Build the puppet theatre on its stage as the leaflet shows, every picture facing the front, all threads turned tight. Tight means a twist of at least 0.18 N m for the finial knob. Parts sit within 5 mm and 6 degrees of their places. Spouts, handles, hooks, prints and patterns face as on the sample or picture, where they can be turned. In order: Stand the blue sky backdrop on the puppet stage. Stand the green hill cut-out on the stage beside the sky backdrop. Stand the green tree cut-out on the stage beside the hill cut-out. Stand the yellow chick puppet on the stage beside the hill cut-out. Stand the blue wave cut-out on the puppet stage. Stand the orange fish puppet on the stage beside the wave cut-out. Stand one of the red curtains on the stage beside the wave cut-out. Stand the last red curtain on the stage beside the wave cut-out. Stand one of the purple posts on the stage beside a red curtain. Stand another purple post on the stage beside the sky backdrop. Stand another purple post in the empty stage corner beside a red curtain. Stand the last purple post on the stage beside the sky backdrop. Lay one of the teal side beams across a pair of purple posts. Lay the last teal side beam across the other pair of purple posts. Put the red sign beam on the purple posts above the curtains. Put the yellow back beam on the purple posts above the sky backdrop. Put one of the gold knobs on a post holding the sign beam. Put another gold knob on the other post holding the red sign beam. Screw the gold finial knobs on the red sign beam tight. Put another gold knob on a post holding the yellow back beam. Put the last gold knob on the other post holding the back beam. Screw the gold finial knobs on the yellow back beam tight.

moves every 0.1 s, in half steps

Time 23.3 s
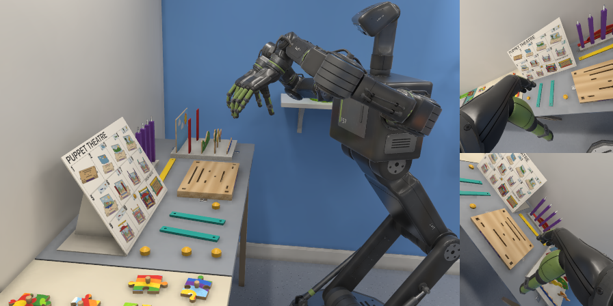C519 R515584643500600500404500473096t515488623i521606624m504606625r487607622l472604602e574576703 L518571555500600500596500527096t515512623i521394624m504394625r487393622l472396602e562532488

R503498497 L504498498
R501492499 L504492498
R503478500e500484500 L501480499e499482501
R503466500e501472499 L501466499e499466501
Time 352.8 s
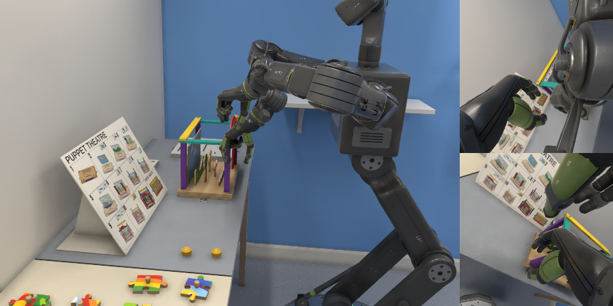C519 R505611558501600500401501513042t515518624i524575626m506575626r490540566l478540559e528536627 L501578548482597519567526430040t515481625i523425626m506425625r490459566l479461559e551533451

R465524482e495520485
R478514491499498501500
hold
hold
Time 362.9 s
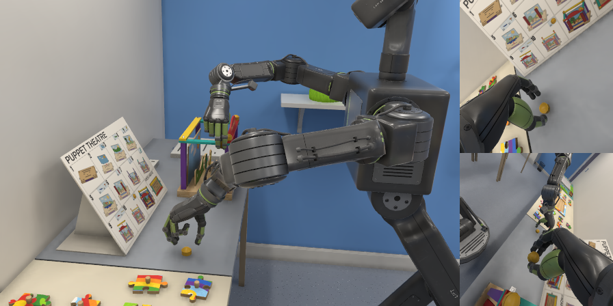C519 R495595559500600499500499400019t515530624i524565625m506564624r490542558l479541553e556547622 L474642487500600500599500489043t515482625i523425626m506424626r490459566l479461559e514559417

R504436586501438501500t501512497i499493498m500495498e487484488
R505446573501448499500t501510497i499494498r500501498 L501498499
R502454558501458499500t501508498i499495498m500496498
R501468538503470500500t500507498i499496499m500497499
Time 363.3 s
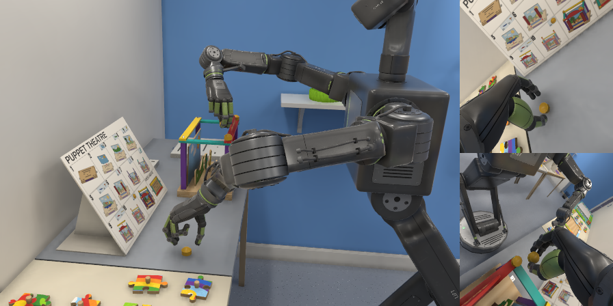C519 R495584574499600498535498406019t515530624i524565625m506564624r490543556l478541551e554544620 L474642487500600500599500489043t515482625i523425626m506424626r490459566l479461559e514559417

R501482523504482498500
R502492507503492500500
R501496499t501506499i499497499m500498499
R503498497503500500500r500499500
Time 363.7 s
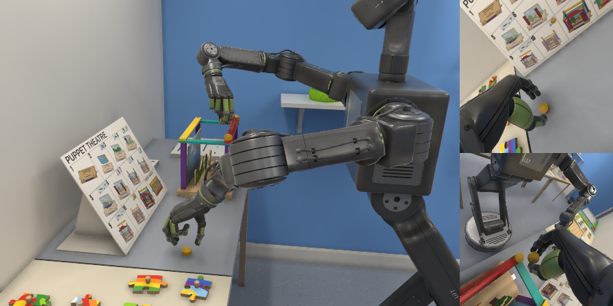C519 R495582577500600499540499409020t515530624i524565625m506564624r490543556l478541551e552544619 L474642487500600500599500489043t515482625i523425626m506424626r490459566l479461559e514559417

Rr500499501l500500501
hold
hold
R501498496 L501498496
R502498494
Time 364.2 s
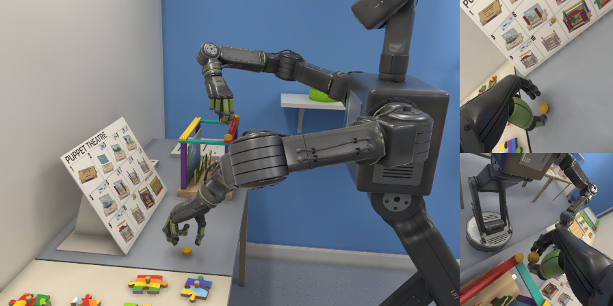C519 R495583576500600500540500408020t515530624i524565625m506564624r490542557l478541552e552543619 L474642487500600500599500489043t515482625i523425626m506424626r490459566l479461559e514559416

L501498496
hold
L501498499
L501500499
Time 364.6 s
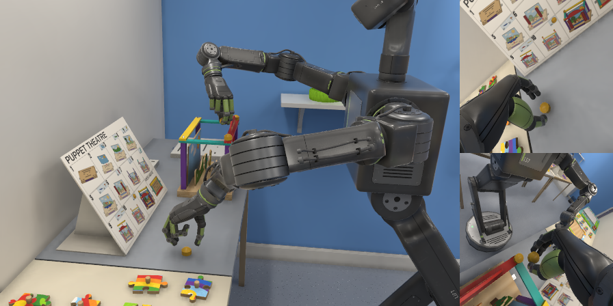C519 R495583576500600500540500408020t515530624i524565625m506564624r490542557l478541552e552543619 L474642487500600500599500489043t515482625i523425626m506424626r490459566l479461559e514559416

L501508499
L503516500
L503520500
L501522499
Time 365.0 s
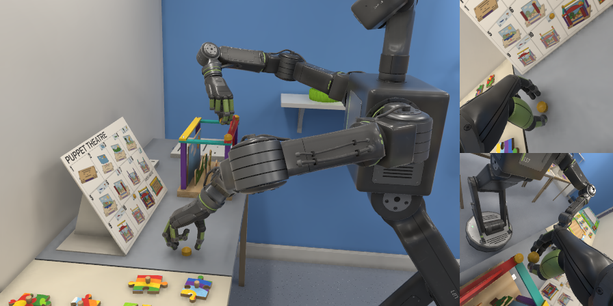C519 R495583576500600500540500408020t515530624i524565625m506564624r490542557l478541552e552543619 L474646487500600500599500489043t515482625i523425626m506424626r490459566l479461559e514561417

L503522497
L503518497
L501508499e499504504
Le498496506
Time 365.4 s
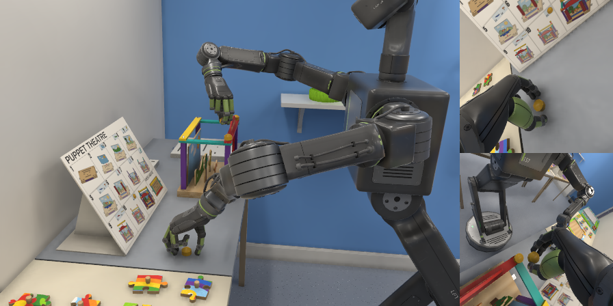C519 R495582576500600500540500408020t515530624i524565625m506564624r490542557l478541552e552543619 L474649487500600500599500489043t515482625i523425626m506424626r490459566l479461559e514564418

hold
hold
Lt500493500i500506500m500507500
Lt501492499i500503500m500504499
Lt502477495i499511498m500511497r500500498l500500498
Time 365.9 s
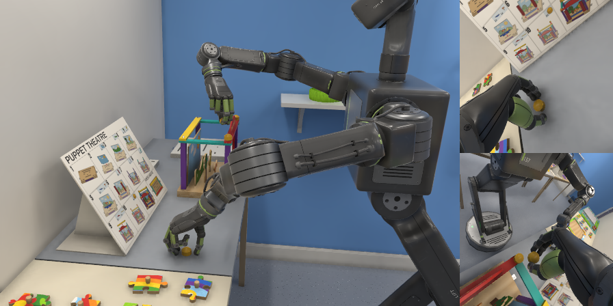C519 R495583576500600500540500408020t515530624i524565625m506564624r490542557l478541552e552543619 L474649487500600500599500489035t515478625i523428626m506429625r490459566l479461559e514563418

Lt503465487i499518495m499517494r500500497
Lt504466485i498519494m499518493l501500497
Lt503471487i498517495m499517494r500500497
Li498517494m500517493r500500497l501499498
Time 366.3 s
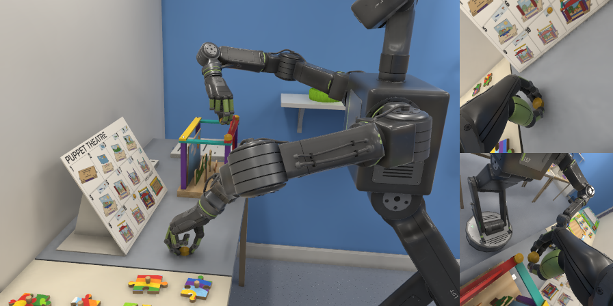C519 R495583576500600500540500408020t515530624i524565625m506564624r490542557l478541552e552543619 L474649487500600500599500489017t517466622i523434624m505434624r490459562l479461556e514563418

Ll500500498
Lt501475489i499515495m500514494r500500497l500500498
Lt501478491i498512497m499512495l500500498
Lt500481492i498510497m499511496r500499497l500499498
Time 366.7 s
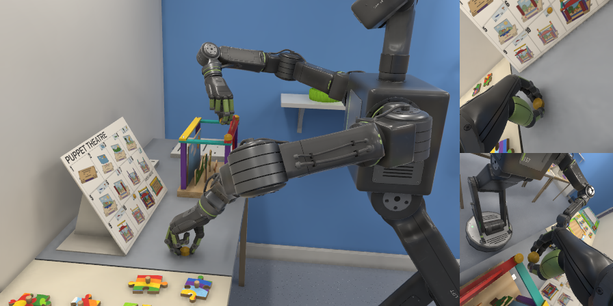C519 R495583576500600500540500408020t515530624i524565625m506564624r490542557l478541552e552543619 L474649487500600500599500489017t516467623i524435624m506434624r490460559l479460554e514563418

L501496499t500484494i498508498m500509497l500499498
L501486499t500485495i499508498
L503474500500498500500t500486495m501508497r499499498l500499499
L506462505500488500500t500486496i499507498m500508497l500499499
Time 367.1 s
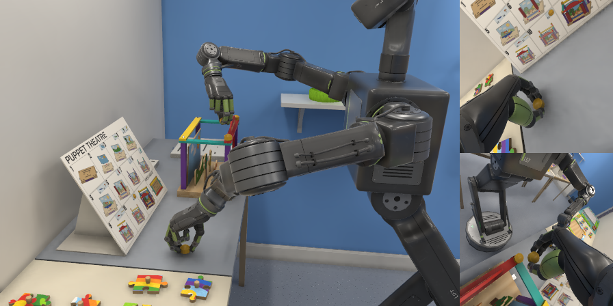C519 R495583576500600500540500408020t515530624i524565625m506564624r490542557l478541552e552543619 L474647487500600500599500490018t516467623i523434625m506434624r490458557l479459552e514562417

L509454508500476500500t500487496r499499499
L512450513500468500500r500499499
L512450516500464500500t501484495i499509498m500510497e486476533
L512448516500464500500
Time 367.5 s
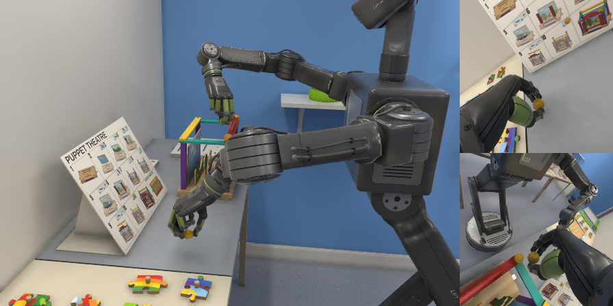C519 R495583576500600500540500408020t515530624i524565625m506564624r490542557l478541552e552544619 L476636490500600501599500512019t516468623i523435625m506434624r490457556l478458551e512558422

L512448516500464500500t501482494
L514448518500464500500t501483495
L512450516499464499500t501485495i499507498m500508497
Rt500506498 L512450516499462499500t500487496
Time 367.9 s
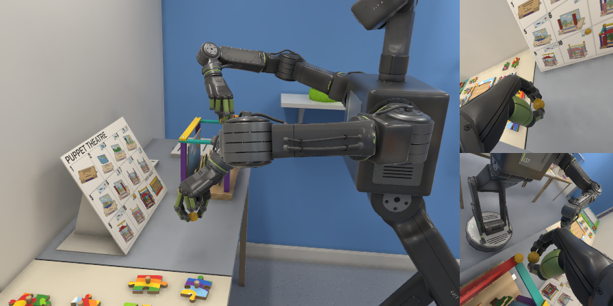C519 R495583576500600500540500408020t515530624i524565625m506564624r490542557l478541552e552544619 L478625494500600500592500539019t516468623i523435625m506434625r490457556l478458551e509554431

L512450516500462500500t500488496i500506498m500507497
L514448515500464500500t500489497i500505499m499507498e495478539
Rt500507498m501496499 L514448515501464499500m499506498e497464546
Rt500509498i499495499r500501499l501500499 L512450516501464499500e500454545
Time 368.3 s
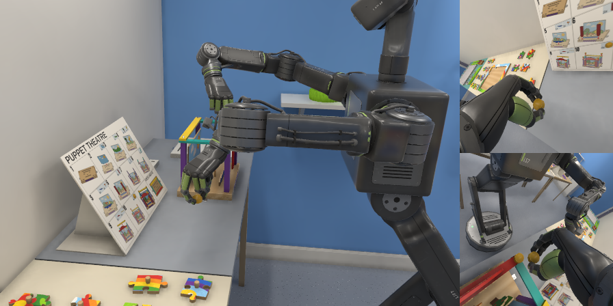C519 R495583576500600500540500408020t515530624i524565625m506564624r490542557l478541552e552544619 L481614498500600501577500564019t516469624i524435625m506434625r490457556l478458551e508549440

Rm500495499 L512450516499464499500t501489497e503452548
Rl500500499 L512450516499464499500t500491498i499504499e507448549
Rr499500499 L512448516500464500500m500505498e511444547
Rt501508498i500496499m500496498 L512448513500464500500t500492498e516442549
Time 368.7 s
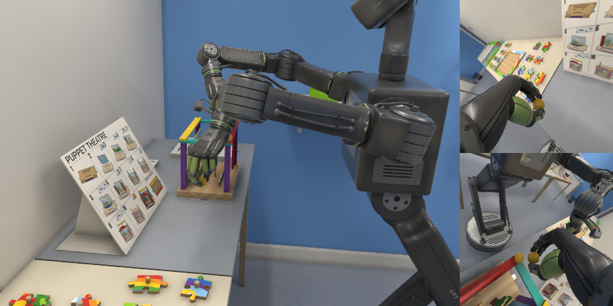C519 R495583576500600500540500408019t514530624i524565625m506564625r490543556l478541551e552543619 L483603502500600500556500583019t516469624i523435625m506434625r490457556l478458551e510537450

Rt501507499m500497499 L514450515500464500500i499503499e520444547
Rt501506499i499497500 L514450515500464500500e523448550
Rm500498499r500500501l501500501 L512448516499464499500i500503499e521462545
Rt501505499i499498499 L512448516500464500500e512486537
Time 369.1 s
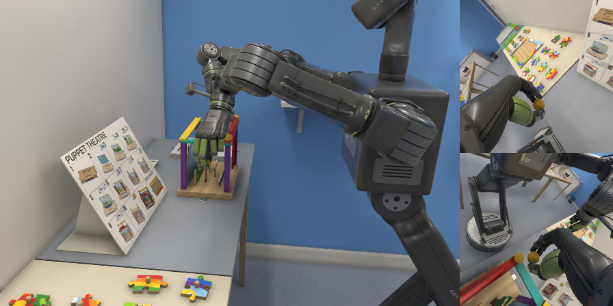C519 R495583576500600500540500408020t515530624i524565626m506564625r489543556l478541551e552543619 L485592506500600500531500595020t516469624i523435625m506435625r490457556l478458551e514526460

Rt501503499i500498499m500499499r500499502l501499502 L512452513500464500500t501491497e505504528
Rr500499502l501499502 L509458511501470499500e506498527
Rr500499502 L509466508501476499500e513484525
Rt500505499m500498500l500500501 L507480504500486500500t500490497i499505499m500506498e513486519
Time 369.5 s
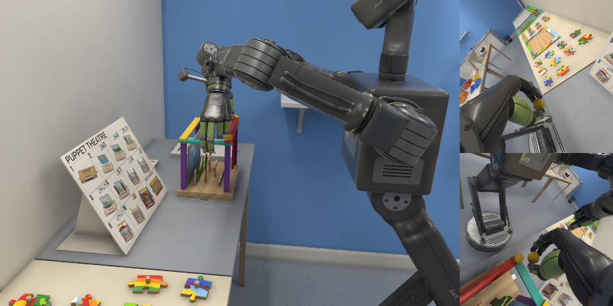C519 R495583576500600500540500408021t515529624i524565625m506565624r490542559l479540553e552543618 L487583509500600500507500600019t516469624i524435625m506434625r490457556l478458551e516524465

Rt500507498i499496499m500497499 Lt500488497i499506499
Rt500508498r500501498l500501499 Lt500487496m500507497
Rl500501498
Rt501506499r500501498 Lt500489497m500507498
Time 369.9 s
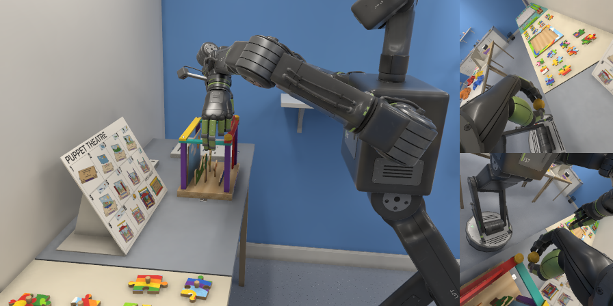C519 R495583576500600500540500408020t515530624i524565625m506565624r490542558l478541553e552543618 L487582510500600500505500600019t516468624i523435625m506435625r490457556l478458551e517523466

Lt500490497m500506498
Rr500500499 Li499505498
L504498496t500491498i499504499
Lm500505498
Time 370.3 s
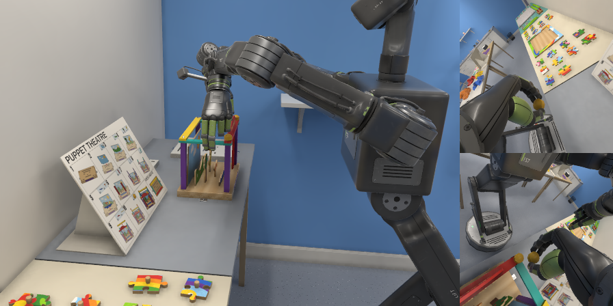C519 R495583576500600500540500408020t515530624i524565625m506564624r490543557l478541552e552543618 L488582509500600500506500600019t516469624i523435625m506435625r490457556l478458551e517523466

Lt500490497
Rt501505499r500500501
Rl501500501 Lt500492498
Ri499497500 Lm500505499 B501498500
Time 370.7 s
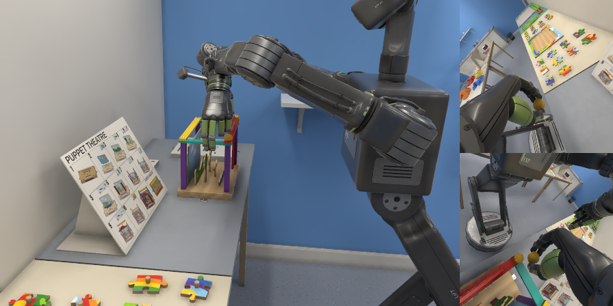C519 R495583576500600500540500408020t515529624i524565625m506564624r490542558l478541552e552543618 L488582509500600500506500600019t516469624i523435625m506434625r490457556l478458551e517523466

Li500504499 B504492500
Rm500498500 B509482500
Rt500504499i500497499r500499501 L499500504t500493498i500503499 B513473500
Ri500498499m500499500l500499501 Lm500504498 B517465500
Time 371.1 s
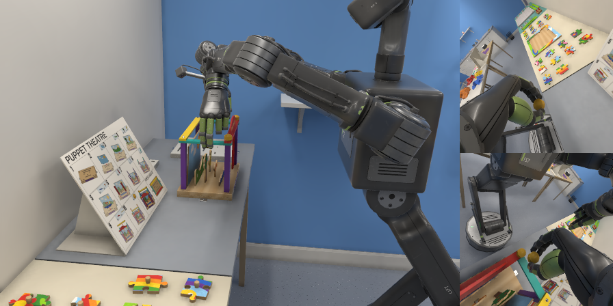C519 R493582582500600501540501409020t515529624i524565626m506564625r490542558l479541553e549544626 L485582515500600500506500600020t516469624i524435625m507435625r490457556l478458551e514523474

Rr500499501 L501500508t500494498i499502499 B521458500
Rr500500501l500499501 Lm500504499r500500501 B524452500
Rr500500501l501500501 Lt501491498i499503500m500504499 B525449500
Lt501488497i499505499m500506498 B526447500
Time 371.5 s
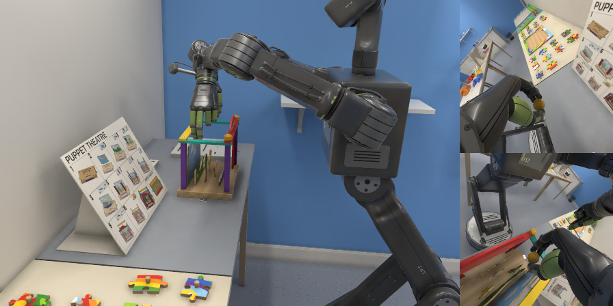C519 R484583605500600500540500408021t515529624i524565626m506565625r490542560l478540554e541544647 L477583538500600500506500600020t516469624i523435625m507434625r490457556l478458551e507523495

Lt501487496m500507497 B527446500
Lt500489497r500499499 B526447500
Lt500491498i500504499m500506498 B525449500
Lt500492498m499505498 B523453500
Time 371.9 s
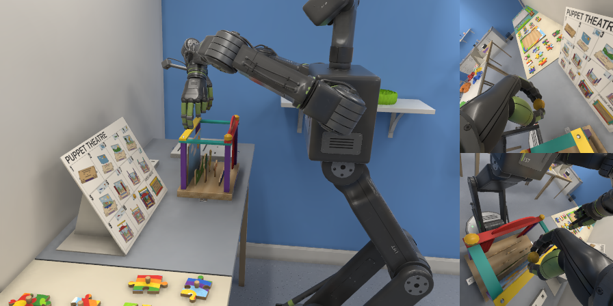C519 R475583630500600500540500408021t515529624i524565626m506565625r490542560l479540554e532543672 L468582563500600500506500600019t516469624i523435625m507435625r490457556l478458551e497523520

B520460500
Lt500493498i499503499m500504499 B517466500
B513474500
B508483501
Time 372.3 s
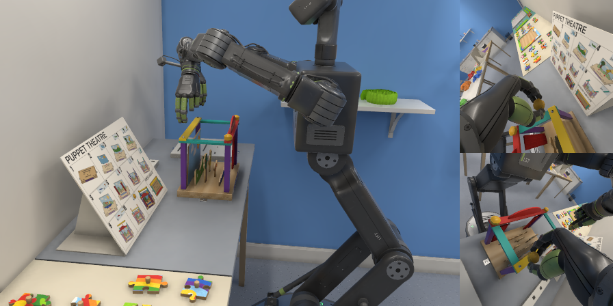C519 R469583646500600500540500409021t515529624i524565626m506565625r490542560l479540554e526543689 L462582580500600500506500600020t516469624i523435625m507435625r490457556l478458551e491523535

Lt500492498 B504492500
hold
hold
hold
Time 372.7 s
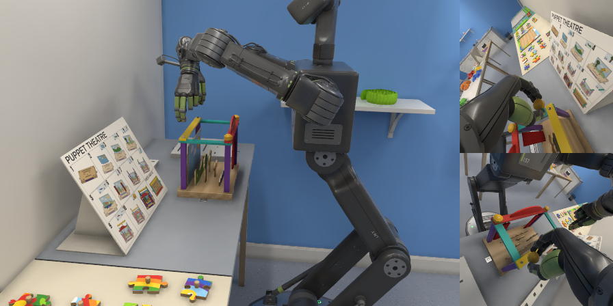C519 R469582648500600500540500409021t515529624i524565626m506565625r490542560l479540554e525543691 L461582581500600500506500600020t516469624i523435625m507434625r490457556l478458551e491523537

hold
hold
hold
hold
